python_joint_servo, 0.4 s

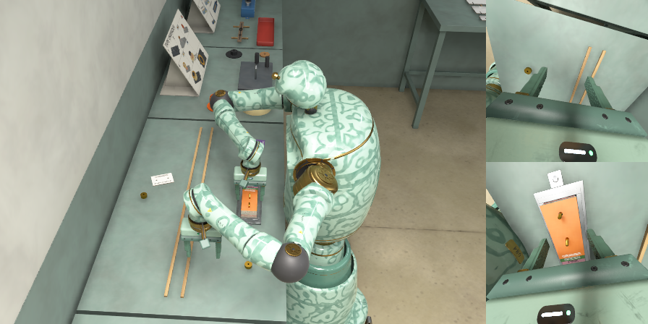R joints 94 7 -96 126 -134 107 -5, 280 16 58, 0 0 -100, 100 1 0, 73. L joints 129 79 -111 122 136 -114 -10, 400 370 162, 0 0 -100, 100 0 0, 73. Torso joints 261. Base. Camera 246 1274 1251, 4 -77 -64, -100 -6 1
right.servo_j([1.640, 0.114, -1.675, 2.198, -2.335, 1.872, -0.083])
right.gripper.move(0.073)
left.servo_j([2.250, 1.378, -1.930, 2.137, 2.369, -1.992, -0.167])
left.gripper.move(0.073)
torso.move(0.261)
base.move(0.000, 0.000, 0.000)

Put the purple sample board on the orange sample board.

right.servo_j([1.661, 0.275, -1.575, 2.334, -2.308, 1.967, 0.033])
left.servo_j([2.246, 1.375, -1.931, 2.137, 2.363, -1.986, -0.168])
torso.move(0.262)
